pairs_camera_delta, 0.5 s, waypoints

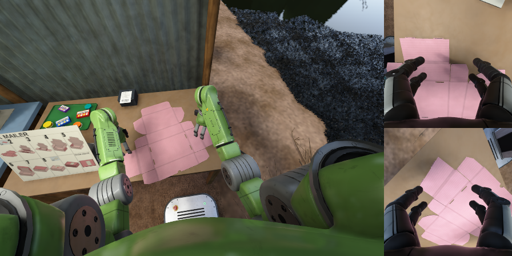R 65 4 762, 3 53 85, -46 76 -46, 95, tips 18 -57 147, 18 54 147, -18 54 147, -18 -54 147. L -380 96 775, -6 54 84, -39 -78 48, 94, tips 18 57 147, 18 -54 147, -18 -54 147, -18 54 147. Base. Camera 819, 0 -52 -85

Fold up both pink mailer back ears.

R: position x=-8 y=-26 z=+43 rotation rx=+0.1 ry=-10.9 rz=-18.4 grip=-13 thumb thumb_x=+0 thumb_y=+7 thumb_z=+0 index index_x=+0 index_y=-7 index_z=+0 middle middle_x=+0 middle_y=-7 middle_z=+0 ring ring_x=+0 ring_y=+7 ring_z=+0 | L: position x=-9 y=-3 z=+20 rotation rx=-0.2 ry=-0.7 rz=+0.4 grip=-14 thumb thumb_x=+0 thumb_y=-6 thumb_z=+0 index index_x=+0 index_y=+8 index_z=+0 middle middle_x=+0 middle_y=+8 middle_z=+0 ring ring_x=+0 ring_y=-8 ring_z=+0 | base forward=+0 left=+0 turn_left=+0.0
